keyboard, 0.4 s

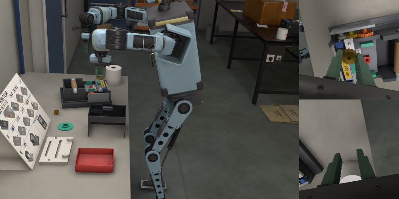R -355 758 2228, 0 100 0, 0 0 100, 30. L -222 785 1872, 0 100 0, -99 0 15, 25. Base. Camera 959, 3 44 90, 100 -7 0

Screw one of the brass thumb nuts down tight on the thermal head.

L> f21 x25
